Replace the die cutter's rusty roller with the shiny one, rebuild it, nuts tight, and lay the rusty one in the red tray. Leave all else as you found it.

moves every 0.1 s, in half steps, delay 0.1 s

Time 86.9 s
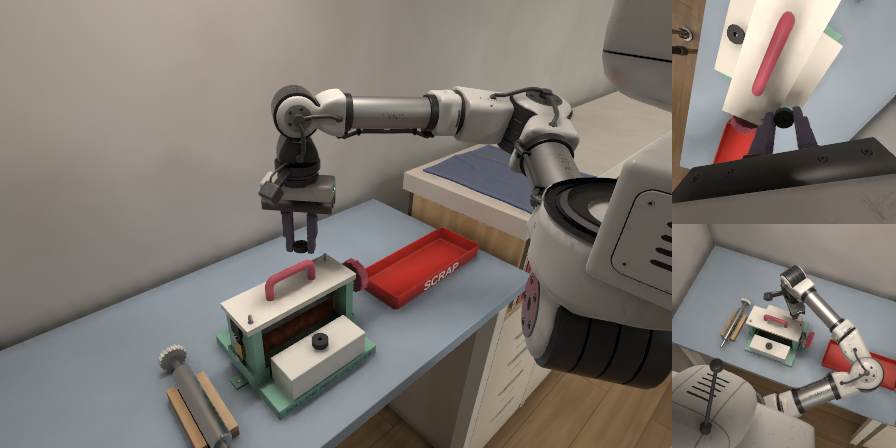C530 R485599398500600500403500524026e574547407

R477502494499608502500
R477502494500608500500
R477502494498606499500
R477500494498606499500
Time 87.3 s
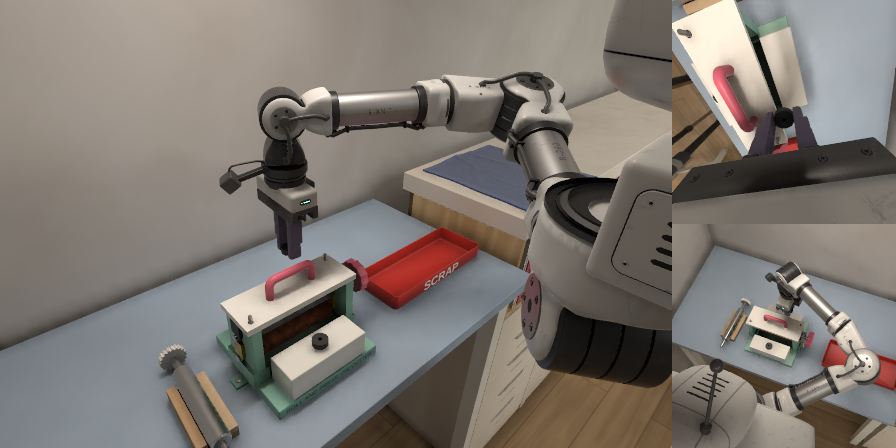C530 R480599397500600500449500586026e570541406

R475502496500608500500e474484497
R477502497500608500500e476498501
R477508494500604500500e476496501
R479528494500592500500
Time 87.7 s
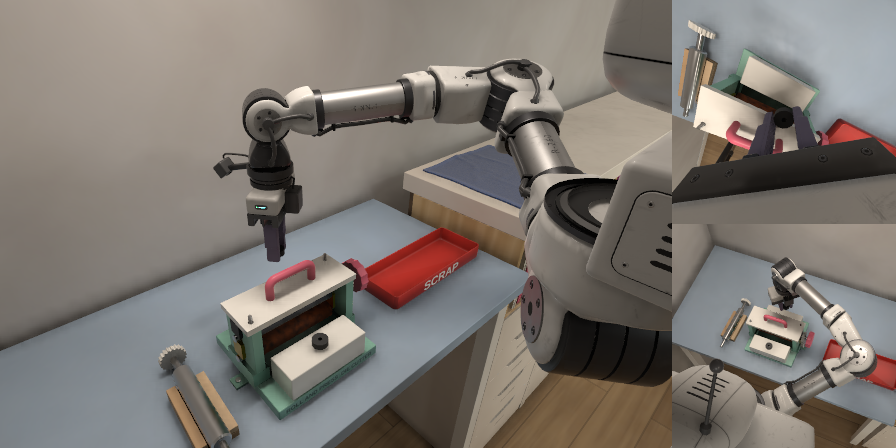C530 R475599396500600500525500597026e564537406

R484550495500576500500
R490568497500552500500
R494578498500530500500
R498576499
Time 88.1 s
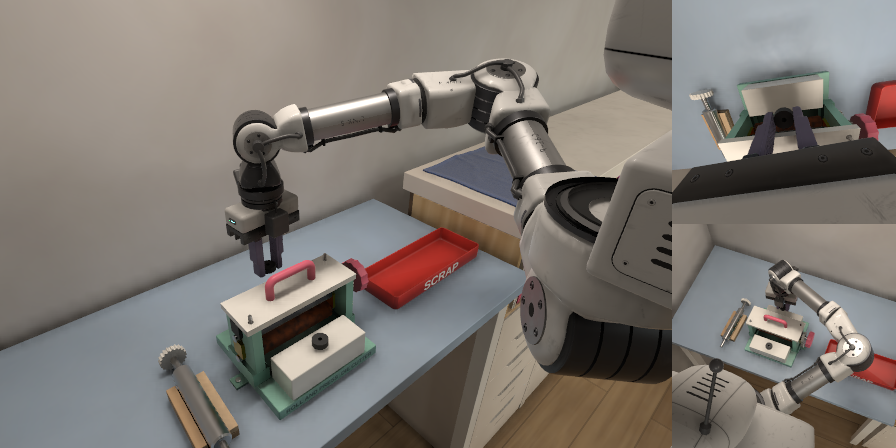C530 R471609395500600500572500569026e560538406

R500564500
R500542500500500500500
R498520499
hold
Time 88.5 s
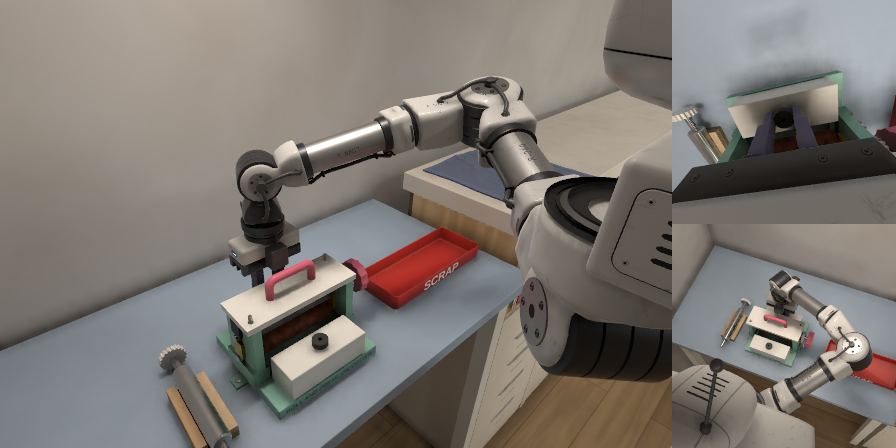C530 R471622395500600500576500565026e558544408

R500508500
hold
hold
R500508500500500500517
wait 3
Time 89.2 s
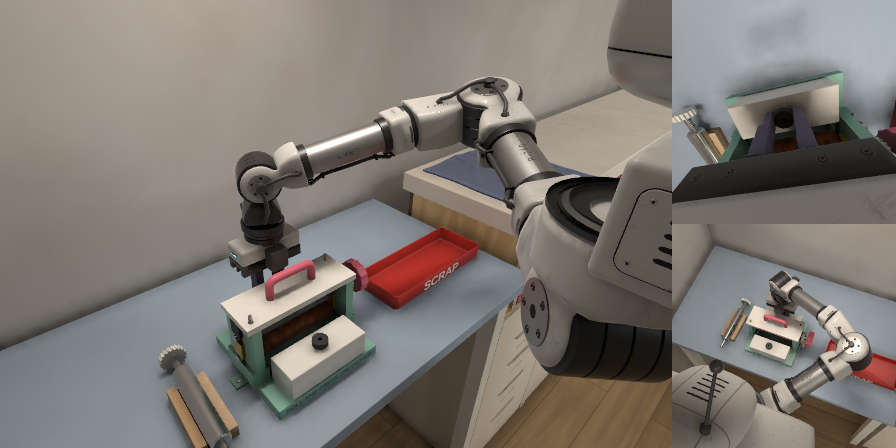C530 R471622395500600500576500565026e557544408

hold
hold
hold
hold
R505480504
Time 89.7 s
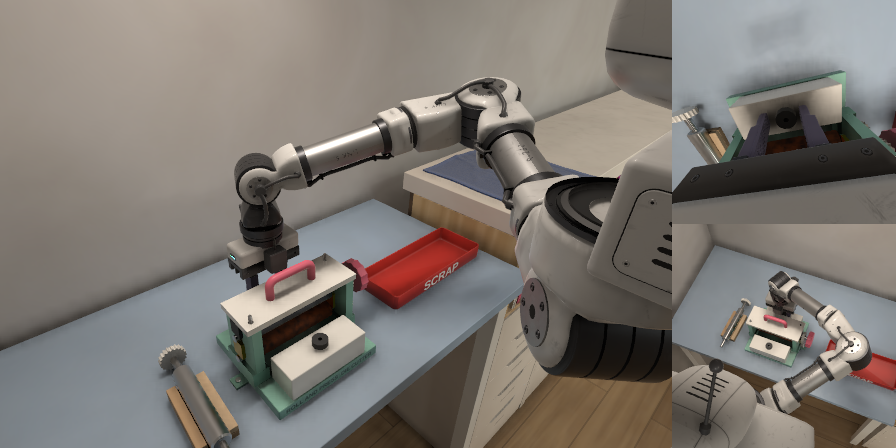C530 R470623394500600500576500565042e557544408

R505452504
R502422501499498502500
R501406498500492500494
R505404494500476500500e514468489
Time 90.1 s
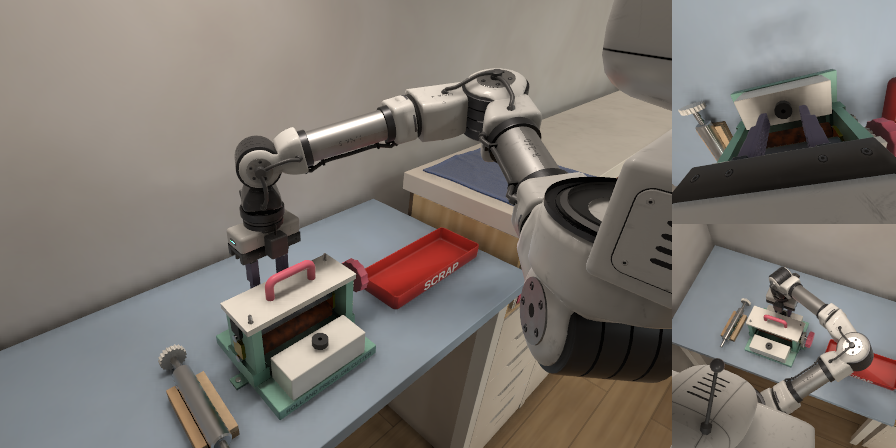C530 R471614395500600500576500565043e559540407

R510412488500456500500e516504500
R518434478500430500500e518522507
R524456473500410500500e516520505
R527472470500398500500e516522505
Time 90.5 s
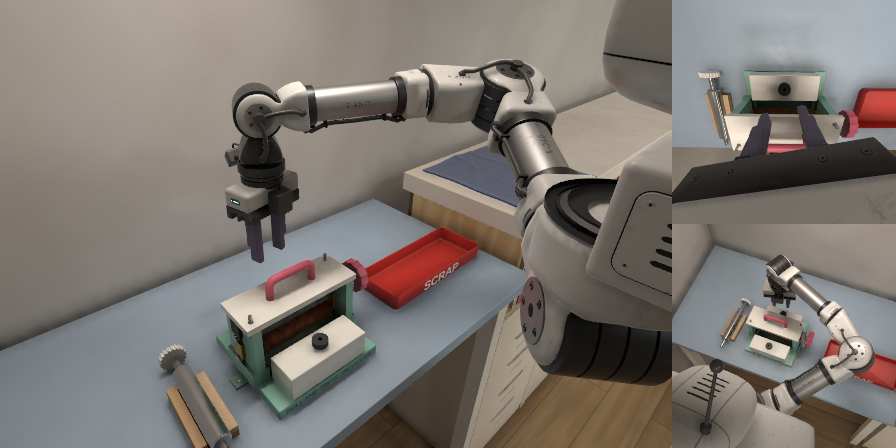C530 R473596392500600500552500586037e563538406

R526480467500394500500e516514503
R525484469500396500500e516504500
R525488472500402500500
R520506475500418500500
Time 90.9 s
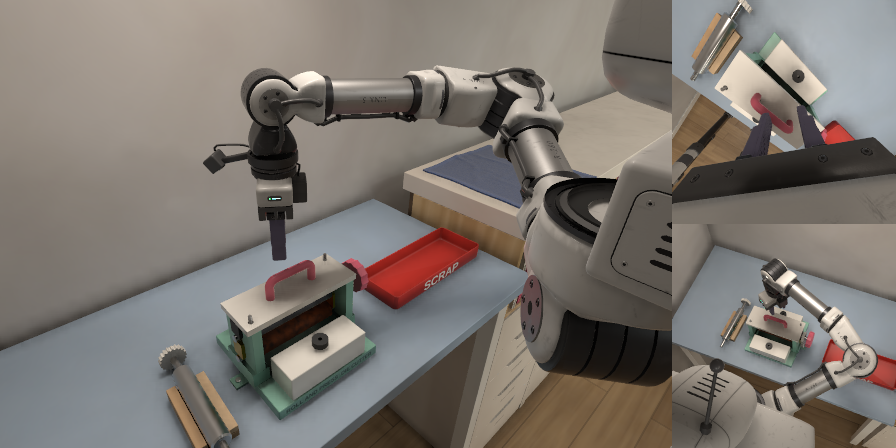C530 R479590386500600500479500598037e566540406

R515530481500440500500
R509548489500464500500
R504552495500484500500
R501536498500494500500
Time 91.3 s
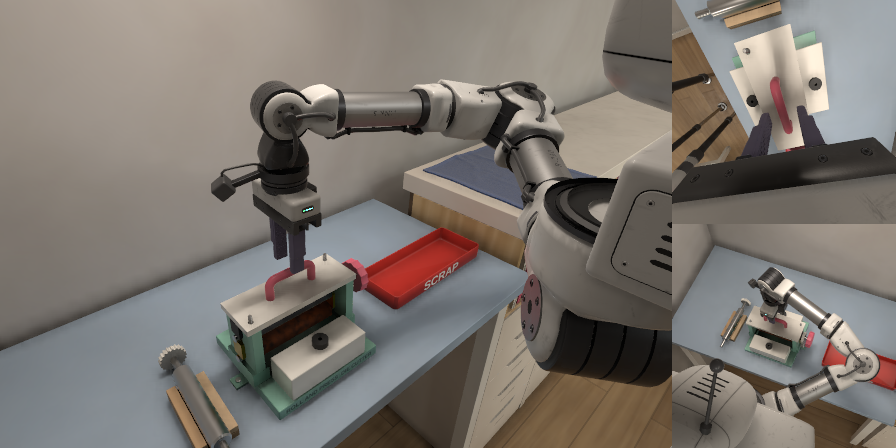C530 R482595382500600500437500578037e568546408

R500516500
hold
R500502500
hold
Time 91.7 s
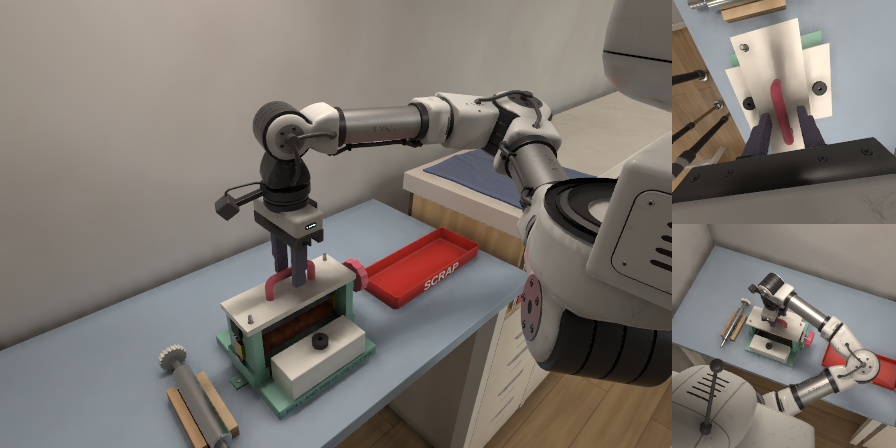C530 R482600381500600500435500576037e568549408

hold
hold
R500500500500500500464
hold
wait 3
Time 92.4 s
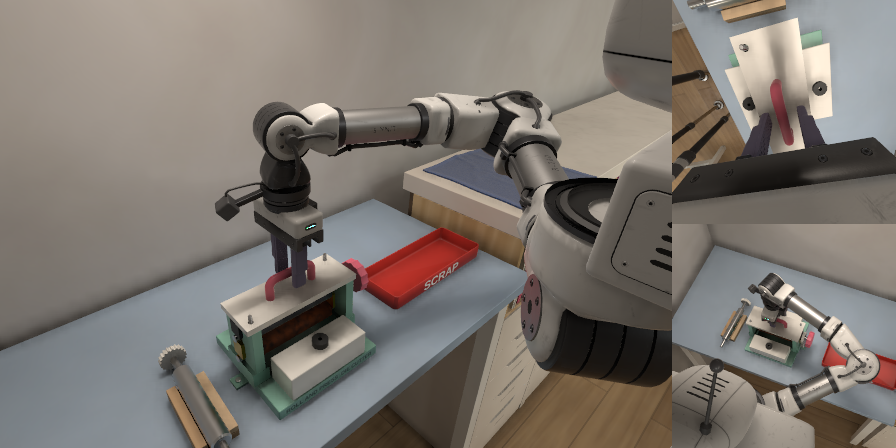C530 R482601381500600500435500576031e568549408

hold
hold
hold
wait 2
R500480500
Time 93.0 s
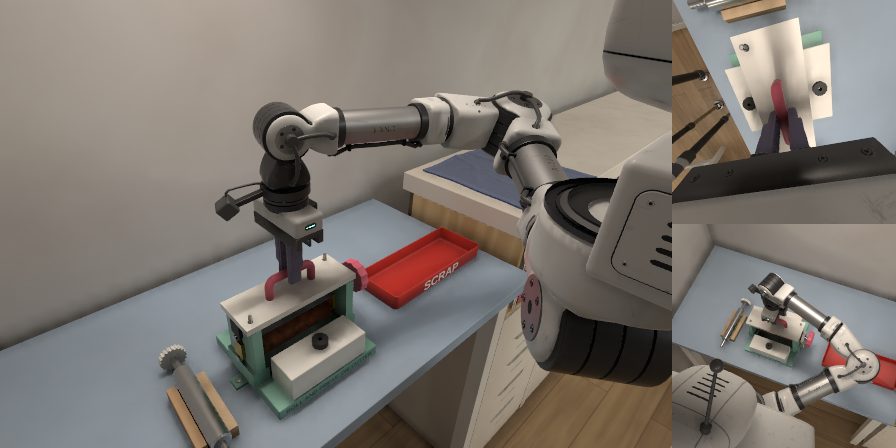C530 R482601381500600500435500576013e568549408

R499458502
R492442504
R482440509
R463458517
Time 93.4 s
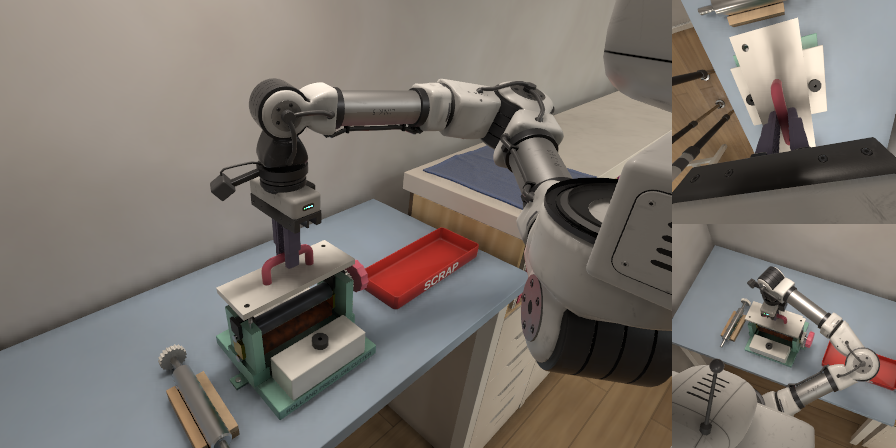C530 R481592382500600500435500576013e568545408

R446484523
R426520531
R416546537
R412562539
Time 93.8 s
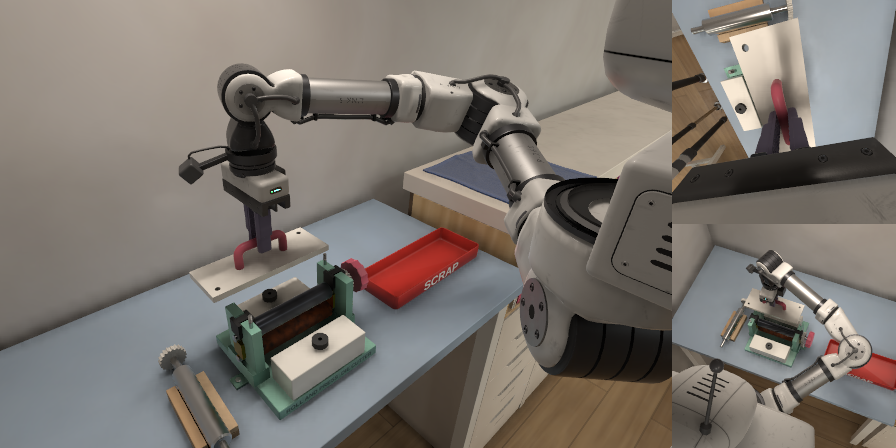C530 R468591387500600500435500576013e558543408

R412566539
R410566538
R413566538
R418572534
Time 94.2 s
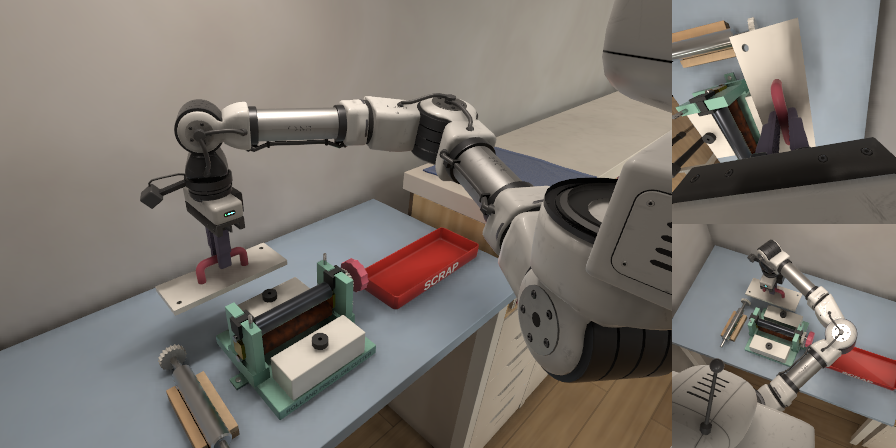C530 R450605396500600499435501576013e541550408

R429578530
R448578523
R467576515
R481570508
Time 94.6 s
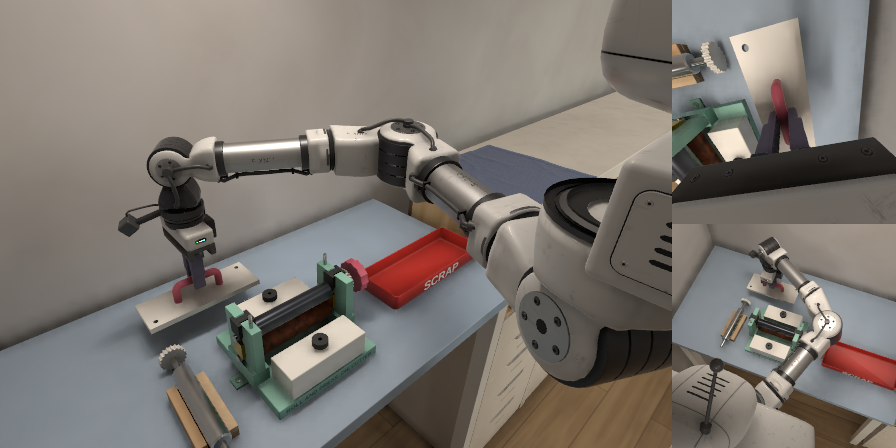C530 R436621402500600499435500576013e527559405

R492562504
R497540500
R498520499
hold
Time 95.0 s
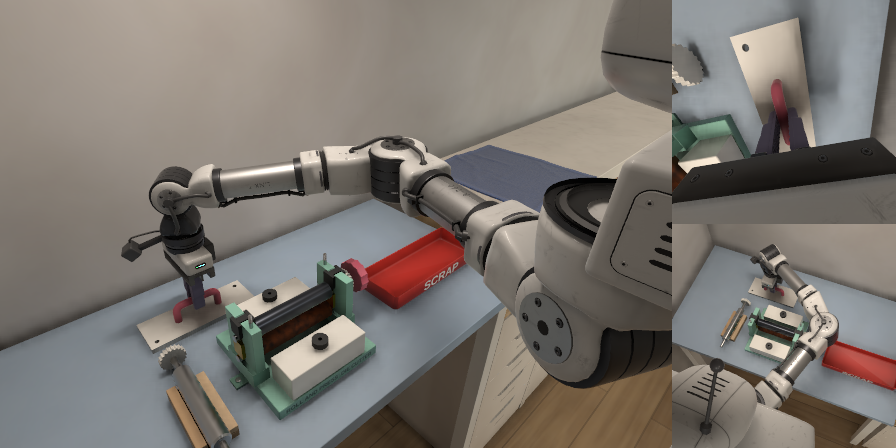C530 R434631402500600500435500576013e525565404

hold
R500506500500498500523
hold
hold
hold
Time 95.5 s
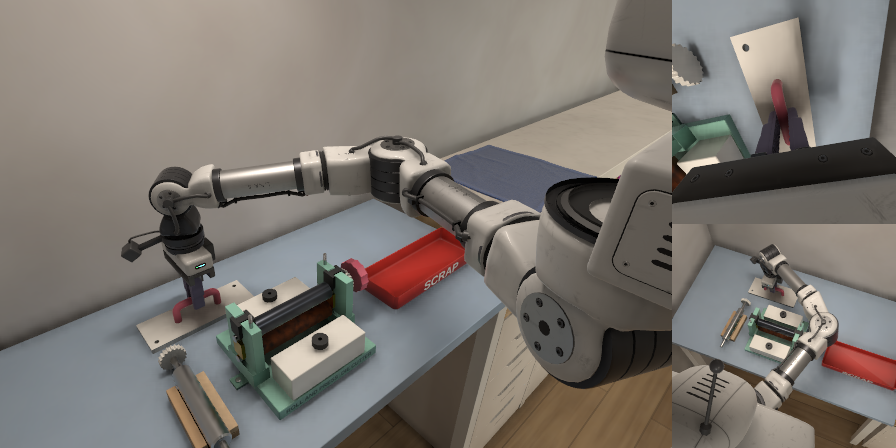C530 R434631402499600500435500576013e524565404

hold
hold
hold
hold
R501478498500502500500
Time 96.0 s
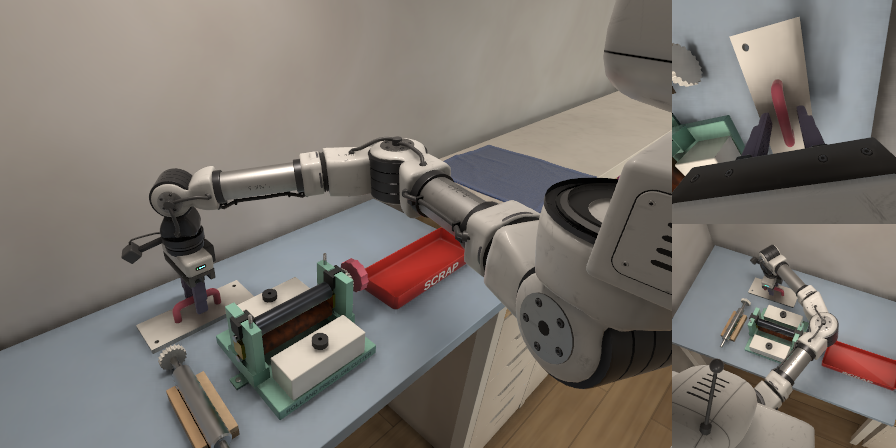C530 R434632402500600500434500576036e524566404

R503452497500504500506
R510428490500514500500
R519418479500528500500
R534424461500550500500e532462508
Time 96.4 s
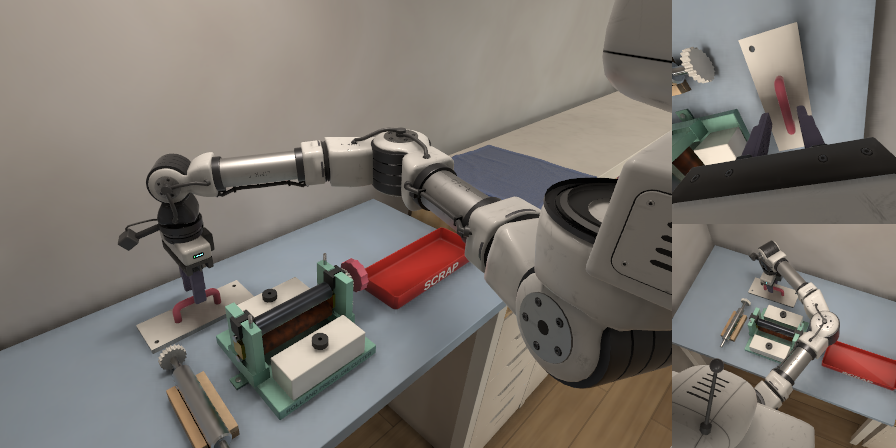C530 R435623401499600500438500578036e526561405

R548440444498572499500
R561452431498588499500
R566456425498598499500
R570460420498602499500
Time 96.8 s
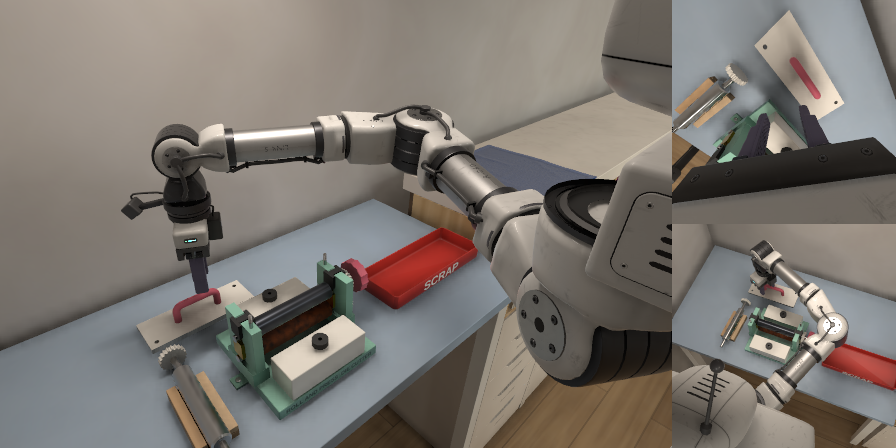C530 R445610390499600500482500598042e534553406

R568462422497600497500
R559468430497590497500
R551478441498576499500
R539502455498558499500
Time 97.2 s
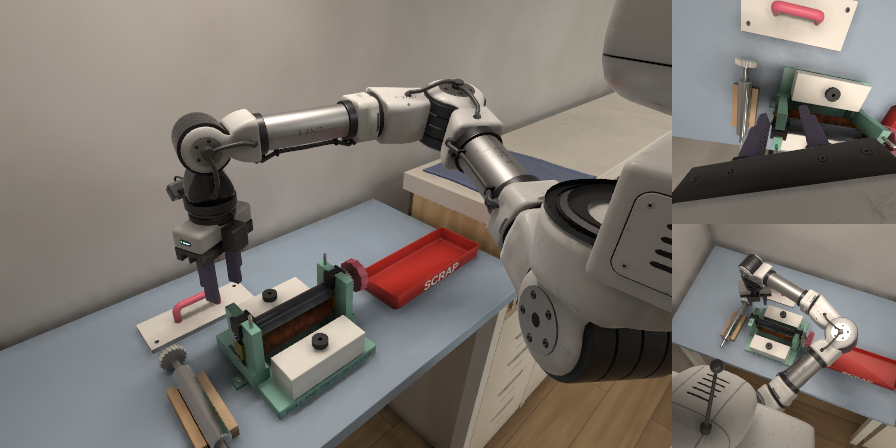C530 R459602374500600500550500586042e543543406

R528526469498542499500
R517544483498524499500
R506548492
R500532497
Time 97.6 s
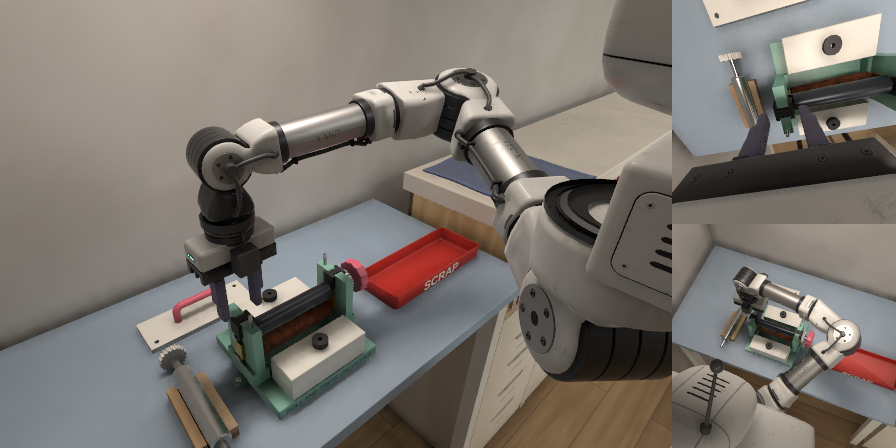C530 R465606367500600500576500566042e546541406

R498514499500500500500
hold
hold
hold
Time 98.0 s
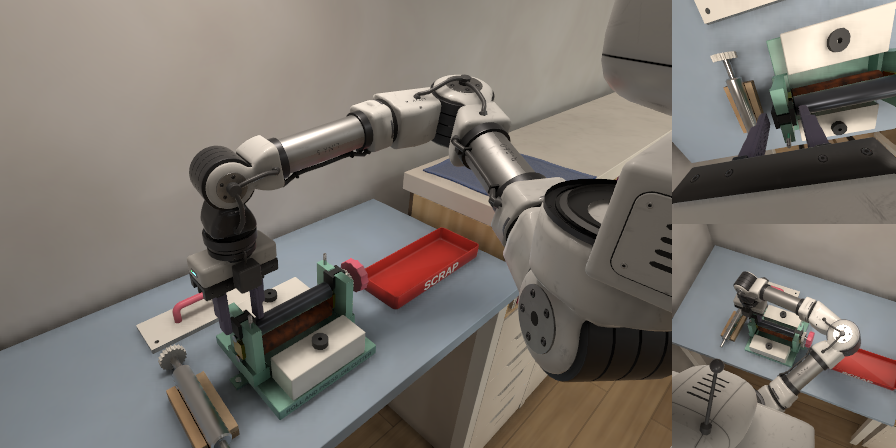C530 R465610367500600500576500565042e546543407

R502500501500500500460
R502500501500500500460
R500500500500500500460
R500500500500500500462
R500500500
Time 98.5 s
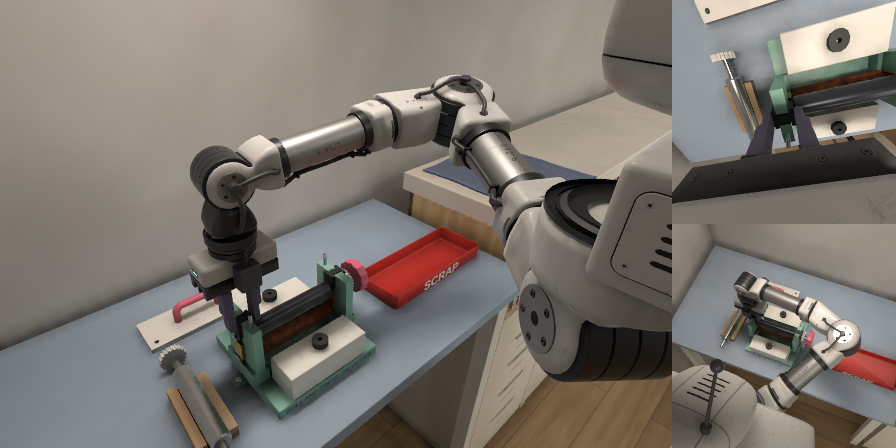C530 R465610367500600500576500565028e546543407

hold
hold
hold
hold
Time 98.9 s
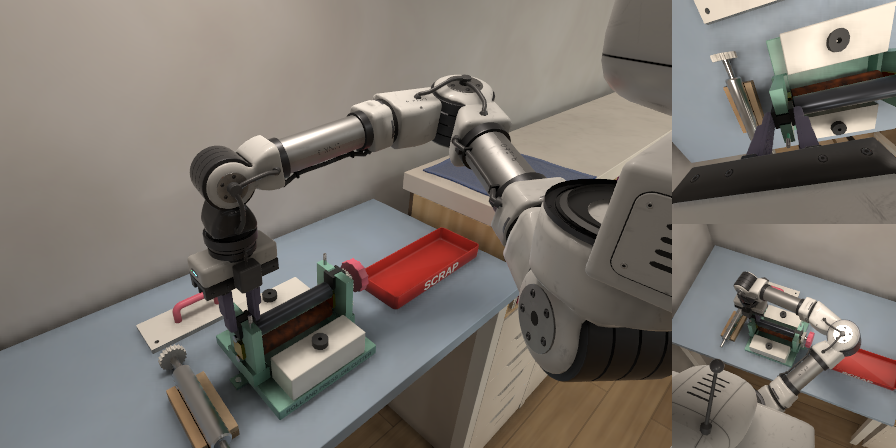C530 R465610367500600500576500565028e546543407

hold
hold
hold
R500480500
R500460500
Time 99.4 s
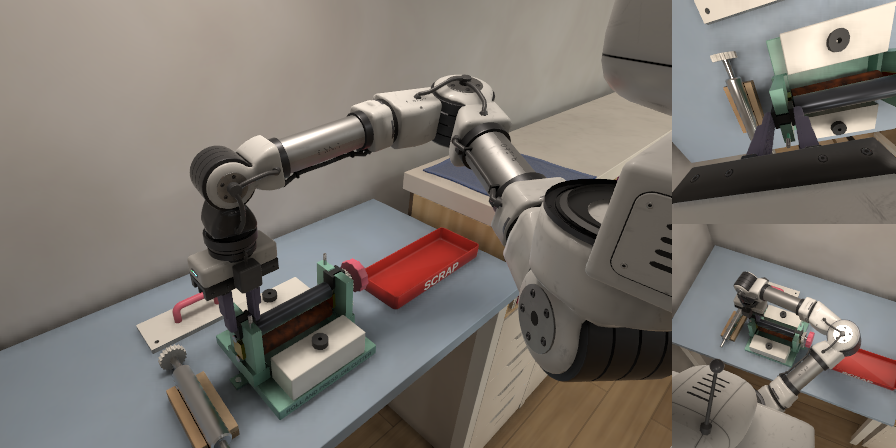C530 R465610367500600500576500565028e546543407

R500442500
R500436503e507480495
R497448516
R492472532
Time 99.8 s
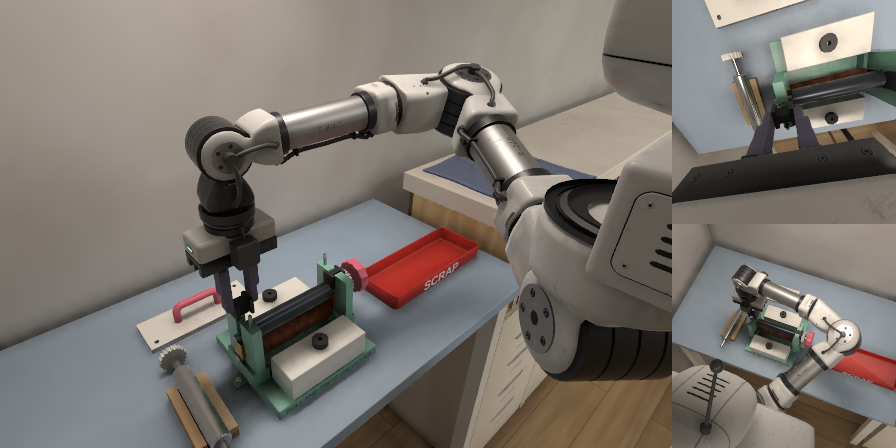C530 R465599367500600500576500565028e547538406

R488498557
R487520577
R488542575
R489556561
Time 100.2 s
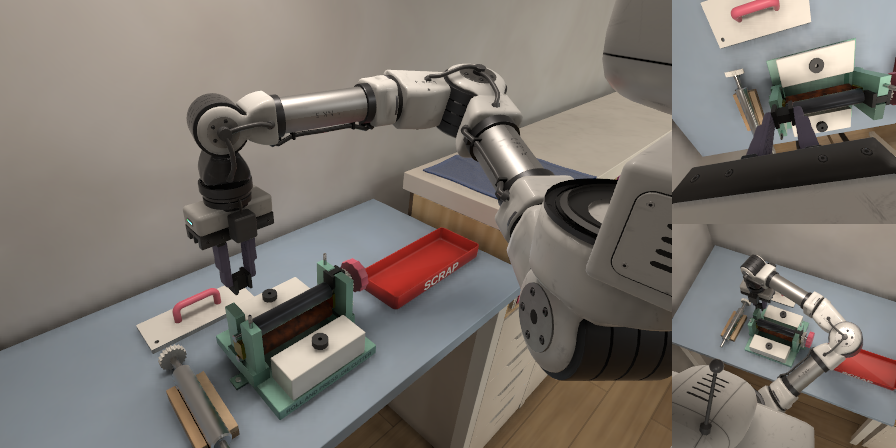C530 R463597378500600500576500565028e549540406

R494566536
R496568517
R499566504
R500558500
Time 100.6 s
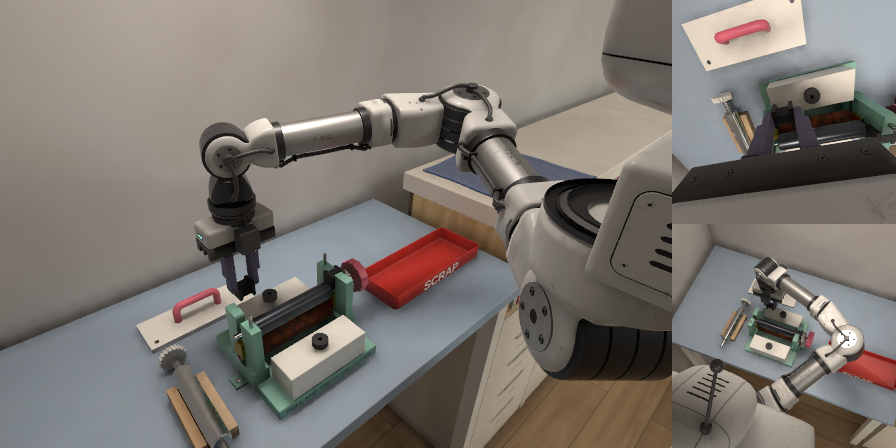C530 R462611387500600500576500565028e549547408

R501538498
R498518499499500502500
R500508500
hold
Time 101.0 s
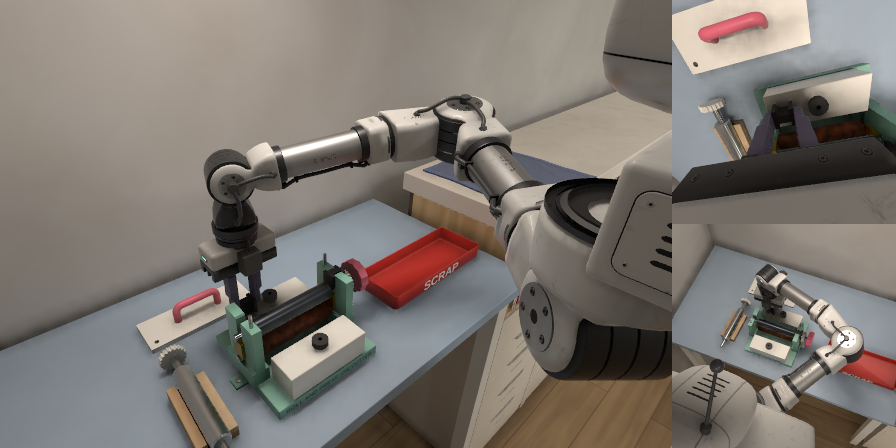C530 R462619387500600500576500565028e549551409

hold
R500508500500500500514
hold
hold
hold
